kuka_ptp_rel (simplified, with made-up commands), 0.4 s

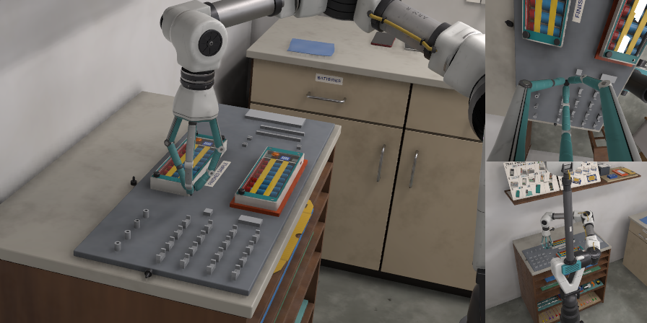R joints 113 27 -109 84 -74 80 68, 588 -47 75, 1 0 -100, -97 26 -1, 8, tips 0 -9 199, 10 5 199, -10 5 199. Torso joints 272. Base. Camera 109 1169 757, 27 -86 -43, -94 -33 7

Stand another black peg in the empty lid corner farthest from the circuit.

PTP_REL {A1 4.54, A2 12.46, A3 -2.30, A4 20.15, A5 -2.15, A6 -1.32, A7 7.19}
GRIP(0.0)
SET_thumb({thumb_x 0.0, thumb_y 4.0, thumb_z -2.7})
SET_index({index_x -6.0, index_y -2.8, index_z -3.0})
SET_middle({middle_x 5.8, middle_y -2.0, middle_z -2.9})
